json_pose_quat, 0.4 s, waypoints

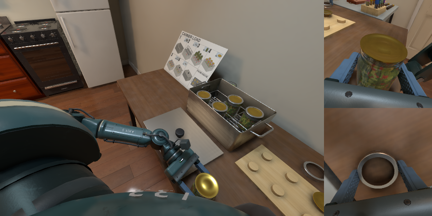R 513 -500 17, 1 2 -100, 65 76 2, 72. L 280 11 57, -21 -94 -27, -98 22 -1, 72. Base. Head 33 43. Camera 99 46 523, 61 40 -68, 55 -83 0
{"right": {"position": [0.513, -0.500, 0.017], "rotation": [0.001, 0.348, 0.938, 0.009], "gripper": 0.072}, "left": {"position": [0.280, 0.011, 0.057], "rotation": [0.470, 0.495, -0.623, 0.381], "gripper": 0.072}, "base": [0.000, 0.000, 0.000], "head": [0.583, 0.750]}

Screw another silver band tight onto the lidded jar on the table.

{"right": {"position": [0.513, -0.500, 0.021], "gripper": 0.056}, "left": {"gripper": 0.050}, "head": [0.580, 0.750]}
